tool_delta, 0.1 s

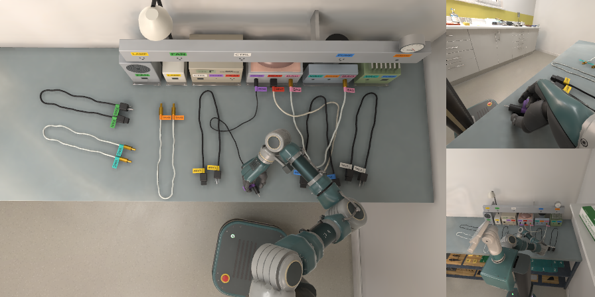R 124 1270 27, 13 84 -52, -92 -10 -39, 16, tips 17 26 124, 15 70 126, 7 43 74, -10 40 66, -21 39 59. Base. Camera 2125, 0 99 13, 100 0 0

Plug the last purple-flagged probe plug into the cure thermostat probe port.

R499500504500500500503t496497501i500500500m500500500r500500500l500500499 B500500500
